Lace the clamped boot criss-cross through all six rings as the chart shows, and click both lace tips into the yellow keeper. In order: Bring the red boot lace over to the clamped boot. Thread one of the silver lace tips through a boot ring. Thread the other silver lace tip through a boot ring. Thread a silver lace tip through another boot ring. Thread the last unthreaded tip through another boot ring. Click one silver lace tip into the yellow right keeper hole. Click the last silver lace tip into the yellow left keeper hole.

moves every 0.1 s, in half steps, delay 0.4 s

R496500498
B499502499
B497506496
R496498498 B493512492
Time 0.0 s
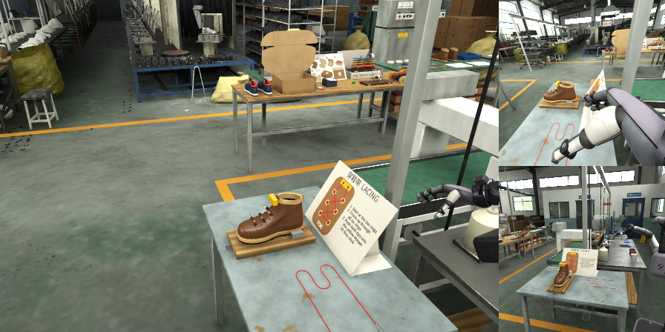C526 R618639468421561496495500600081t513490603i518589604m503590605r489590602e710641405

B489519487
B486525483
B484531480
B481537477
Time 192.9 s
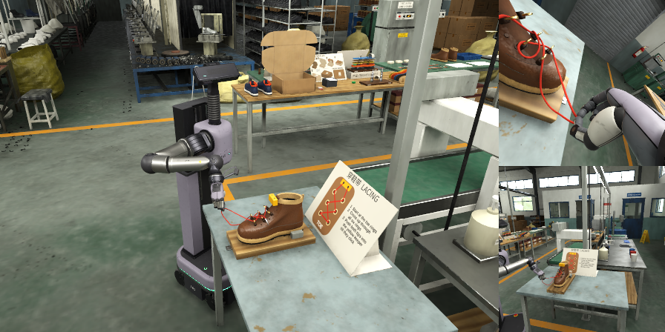C526 R467713578514599499496500400000t515534591i516544592m506538553r491536547e387677618

hold
hold
hold
hold
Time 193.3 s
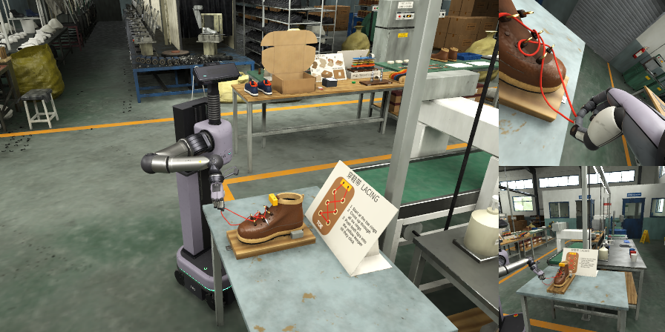C526 R467713578514599500496500400000t515534591i516544592m506538553r491536547e387677618

hold
hold
hold
R492496509502494504500
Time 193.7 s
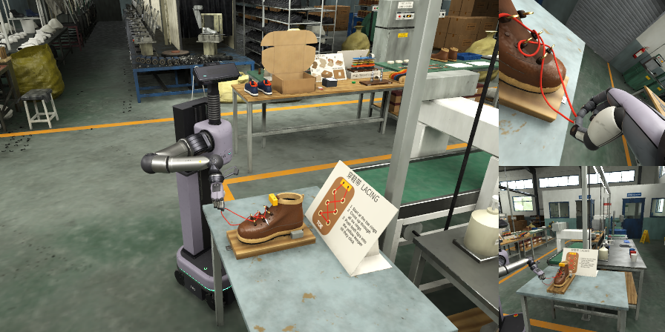C526 R467713578514599499496500400000t515534591i516544592m506538553r491536547e387677618

R482494514506490509500
R475492522510486511500
R472490523511484512500
R473490525512484515500
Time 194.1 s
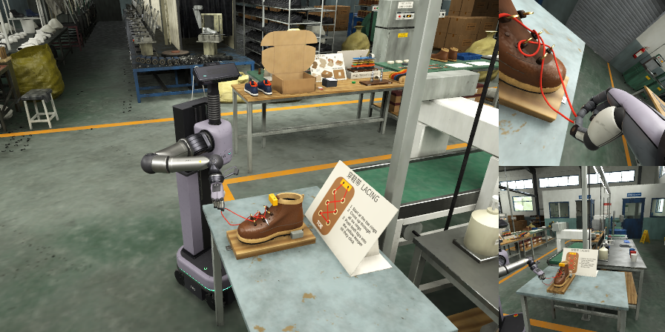C526 R467713579514599500497500400000t515534591i516544592m506538553r491536547e387677618

R473490525512484515500
R473490525512484515500
R474492524511484512500
R481494516508488510500
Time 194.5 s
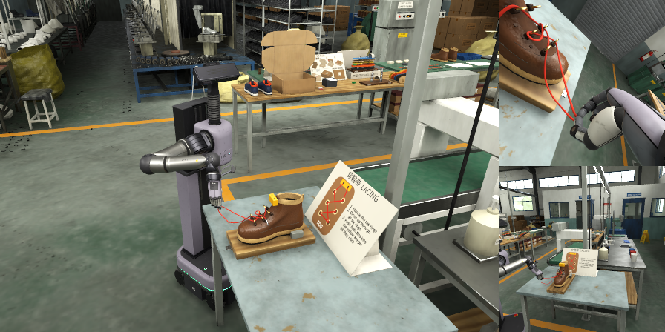C526 R462711582507600506504506400000t515534591i516544592m506538553r491536547e385679620

R489496510
hold
hold
hold
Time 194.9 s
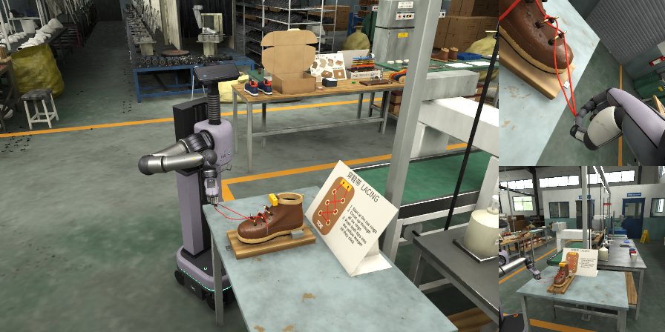C526 R458710586500599512512512402000t515534591i516544592m506538553r491536547e383681621

hold
hold
hold
hold
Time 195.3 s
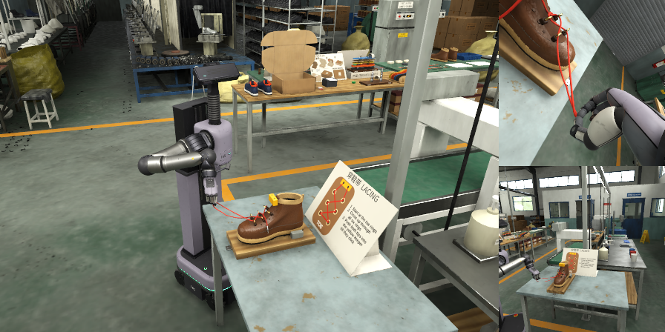C526 R457710586498599513513513402000t515534591i516544592m506538553r491536547e383681621

R497494508502496501500
R492490514503494499500
R487486520504490500500
R486486522504490500500
R485486524504490500500
